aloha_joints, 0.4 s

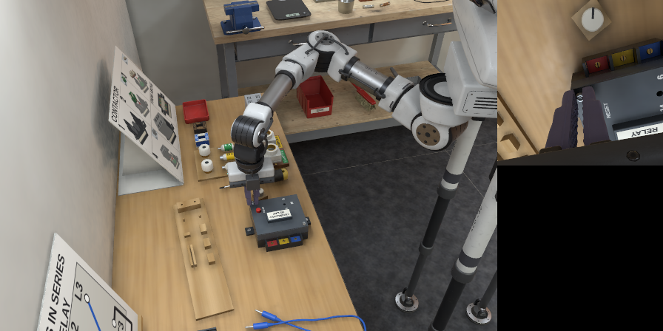R joints 35 106 -92 108 -76 83 144, 688 164 69, 1 0 -100, -95 -32 -1, 8. Torso joints 587. Base. Camera 498 966 926, 17 -72 -67, -98 -18 -6
[0.603, 1.845, -1.602, 1.886, -1.325, 1.455, 2.511, 0.07, 0.587, 0.000, 0.000, 0.000]

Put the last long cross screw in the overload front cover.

[0.597, 1.872, -1.627, 1.882, -1.298, 1.433, 2.800, 0.20, 0.587, 0.000, 0.000, 0.000]
